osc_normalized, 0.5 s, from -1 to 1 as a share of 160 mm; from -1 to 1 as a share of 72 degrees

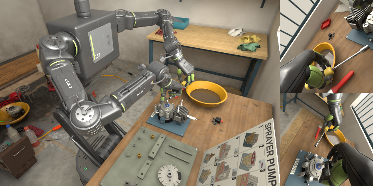R 441 1 952, 1 -1 -100, 30 95 -1, 15, tips 17 26 106, 17 68 108, 6 44 74, -10 40 66, -22 39 59. L 461 224 916, 5 13 -99, -95 30 0, 19, tips 16 -29 124, 24 -63 126, 6 -63 125, -10 -43 56, -22 -42 51. Base. Camera 627 -635 1476, -37 71 -60, 89 45 -2

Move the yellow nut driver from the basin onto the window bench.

[0.000, 0.000, 0.000, 0.000, 0.000, 0.000, 0.68, 0.000, 0.000, 0.000, 0.000, 0.000, 0.000, 0.000, 0.000, 0.000, 0.000, 0.000, 0.000, 0.000, 0.000, 0.000, -0.504, -0.389, -0.226, -0.085, 0.028, 0.038, 0.90, 0.000, 0.000, 0.000, 0.000, 0.000, 0.000, 0.000, 0.000, 0.000, 0.000, 0.000, 0.000, 0.000, 0.000, 0.000, 0.000, 0.000, 0.000]
